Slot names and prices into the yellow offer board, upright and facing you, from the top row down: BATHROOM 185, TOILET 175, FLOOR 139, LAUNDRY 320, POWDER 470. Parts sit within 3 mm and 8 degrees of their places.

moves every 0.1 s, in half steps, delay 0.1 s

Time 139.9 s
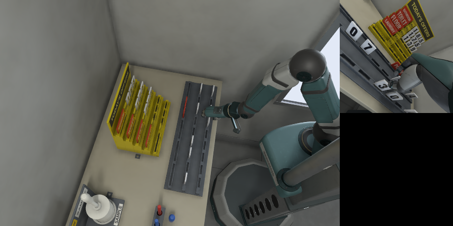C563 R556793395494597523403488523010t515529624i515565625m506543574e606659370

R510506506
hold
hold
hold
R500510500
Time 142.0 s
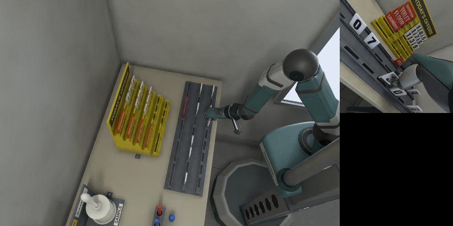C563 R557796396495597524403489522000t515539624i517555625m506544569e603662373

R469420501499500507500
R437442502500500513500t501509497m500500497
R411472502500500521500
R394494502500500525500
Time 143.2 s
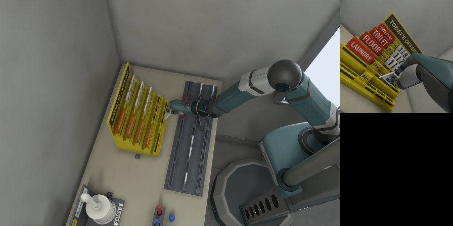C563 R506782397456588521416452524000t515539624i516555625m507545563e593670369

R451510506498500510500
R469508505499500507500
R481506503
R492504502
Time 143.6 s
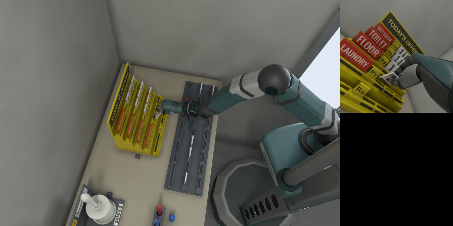C563 R496784398451585520419447525000t515539624i516555625m507545563e587677370

R498504501
R500504500
hold
hold
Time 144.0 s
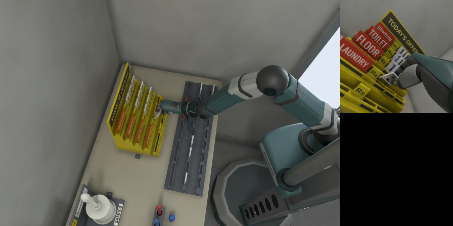C563 R495784398451585520419447525000t515539624i516555625m507545563e587678370

hold
R502508499501500502500
R502516499502500504500
R500518500
R501512502
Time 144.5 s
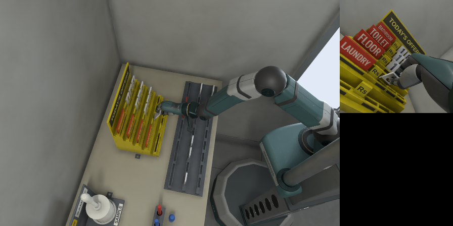C563 R495787398449584521420445524000t515539624i516555625m507545563e586680370

R501506506
R501504511500502500500
R497502511496502488500
R492500506492500477500
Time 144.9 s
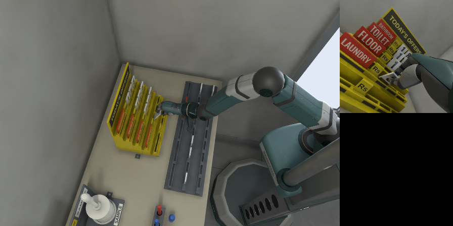C563 R495788400450584521420446525000t515539624i516555625m507545563e585681371

R488496504491500471500
R490496503490500469500
R490498503488500468500
R488498504489500472500
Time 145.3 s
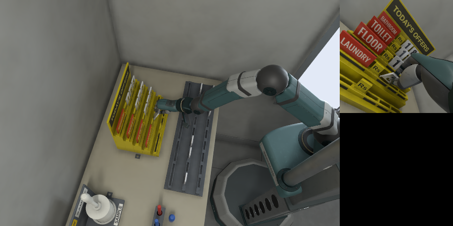C563 R494788400468594515411465528000t515539624i516555625m507545563e587678370

R488502504
R488504502
R491506496503498505500
R493506490502498508500
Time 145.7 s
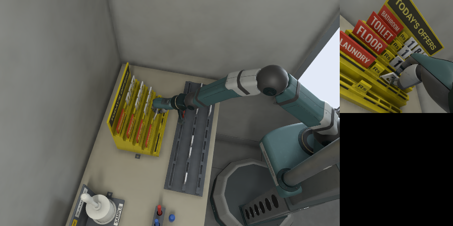C563 R492788400477597511408475529000t515539624i516555625m507545563e586678370

R496504493501498506500
R498502496
R500500500501500502500
hold
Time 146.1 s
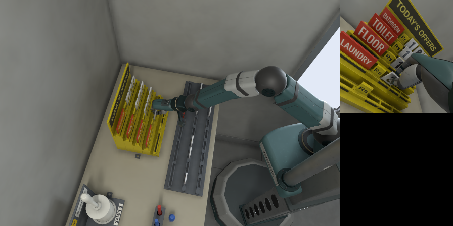C563 R491789399474596512408471528000t515539624i516555625m507545563e586679370

hold
R498504496501500502500
R497508495502498504500
R497510495
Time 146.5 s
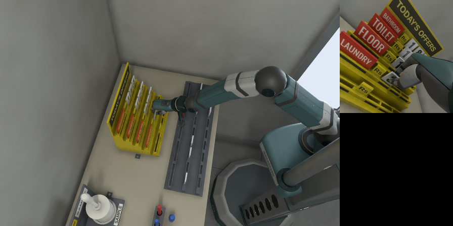C563 R490789399472595513409470527000t515539624i516555625m507545563e586680370

R497508499t501506498i501492497
Rt500502499i500497499
R500500500t500499500i500501500
Rt500497500i500503500
R500496500t500495500i499505500
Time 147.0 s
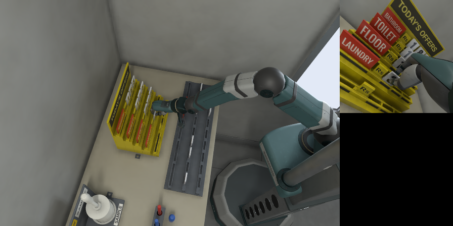C563 R490791399472595513409469527000t515538624i516556626m507545563e585681370

Rt501491500i499508499m500498503
R500492500t500493501i499506500m500499507
R500484500m500500505
R504472500t500499500m500500503
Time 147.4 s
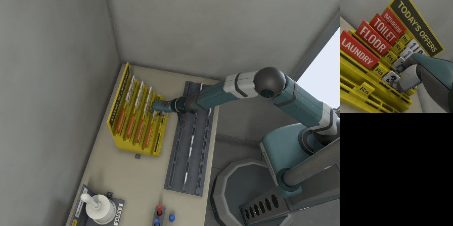C563 R490790399472595513409469527008t515530624i515563625m507543566e585680370

R523464506501500497500m500500502
R548462513506500494500
R575480521509498491500m500500502
R596504526511498487500m500500502
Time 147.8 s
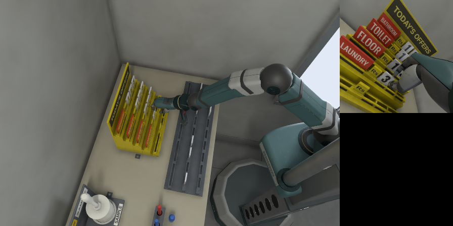C563 R495783400473595515408470526010t515530624i515565625m507543570e589674369

R606518529512498484500m500500502
R610522532512498484500m499500502
R610522532512498484500m499500502
R607522531512500484500m500500502
